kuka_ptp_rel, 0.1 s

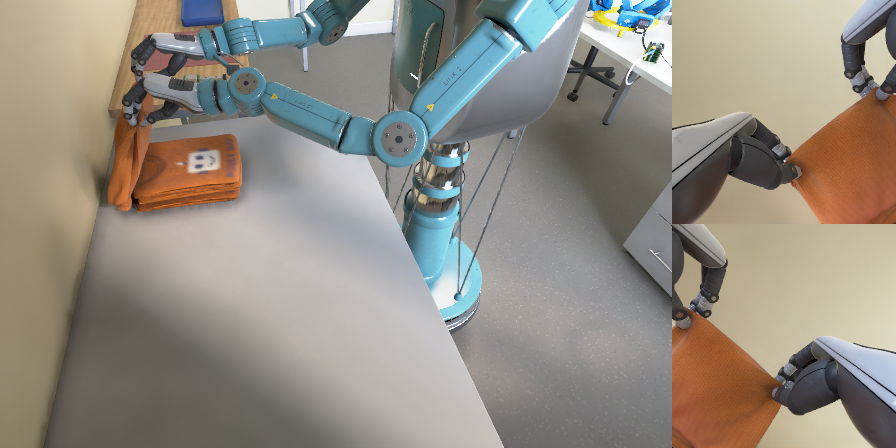R joints 46 10 -41 77 -29 -35 62, 706 -77 224, 74 12 -66, 66 4 75, 1, tips 14 43 122, 21 58 125, 4 59 126. L joints 46 11 -40 77 -25 -31 59, 709 81 224, 73 -15 -66, -66 7 -75, 2, tips 19 -37 125, 21 -55 127, 4 -53 126. Torso joints 350. Base. Camera 525 844 652, -18 -68 -72, -97 25 0

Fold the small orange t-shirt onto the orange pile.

R: PTP_REL {A1 -1.31, A2 0.35, A3 0.18, A4 1.66, A5 -0.86, A6 -0.28, A7 0.34}
R: GRIP(0.0)
L: PTP_REL {A1 -0.91, A2 0.81, A3 -0.62, A4 1.74, A5 -0.93, A6 -0.70, A7 1.22}
L: GRIP(0.0)
